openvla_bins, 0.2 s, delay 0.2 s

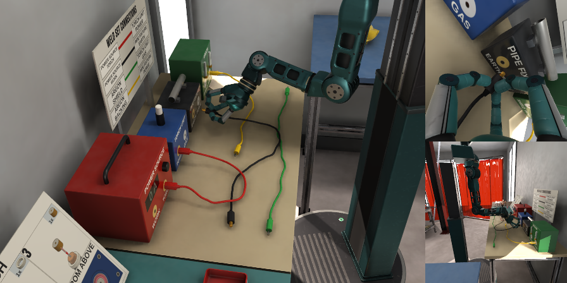R -10 -105 1545, -74 37 56, -10 -89 45, 13, tips 0 -19 138, 5 3 130, -16 9 139. Base. Camera 943, -5 -78 -62

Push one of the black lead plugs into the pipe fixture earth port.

127 128 128 128 128 128 0 128 127 129 130 130 130 126 128 130 128 128 128
